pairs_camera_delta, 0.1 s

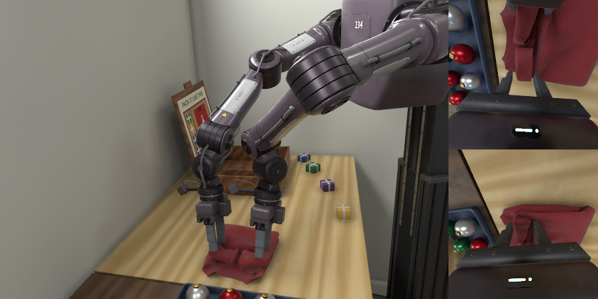R -18 246 958, 11 99 12, 37 -15 92, 45. L 96 249 912, -7 98 16, 37 -12 92, 45. Base. Camera 604, -8 -94 -33

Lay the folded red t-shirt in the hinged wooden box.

R: position x=+2 y=-26 z=-3 rotation rx=-0.6 ry=+0.5 rz=+0.2 | L: position x=-2 y=-24 z=-3 rotation rx=+0.4 ry=+1.6 rz=+0.0
